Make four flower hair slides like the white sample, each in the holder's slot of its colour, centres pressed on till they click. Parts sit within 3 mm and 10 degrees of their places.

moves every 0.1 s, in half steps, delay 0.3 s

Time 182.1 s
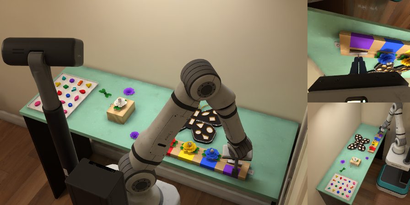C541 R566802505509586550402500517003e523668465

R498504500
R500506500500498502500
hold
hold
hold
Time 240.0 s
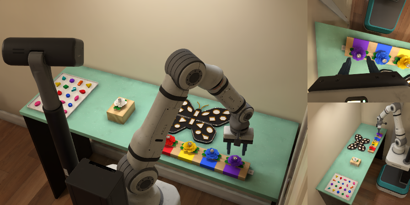C541 R565791503500600500402500518051e511663472

R495462487500518502500
R495474490500510502500
R498486496
hold
hold
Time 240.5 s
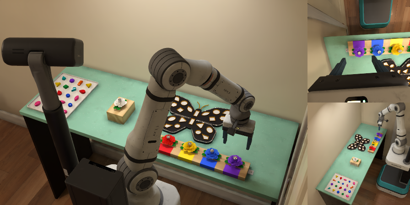C541 R563776499500600501409500542079e500658466

R500500500
hold
hold
hold
hold
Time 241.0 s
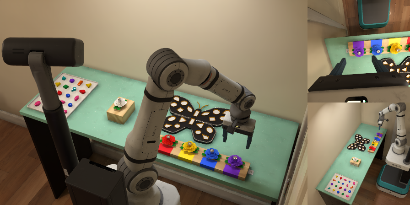C541 R563774499500600501410499544079e499657465

hold
hold
hold
hold
hold
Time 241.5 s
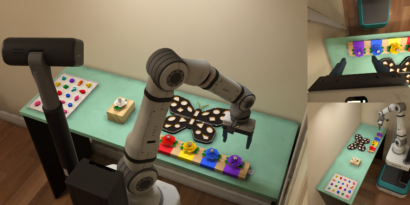C541 R563774499500600501410499544079e499657465

done
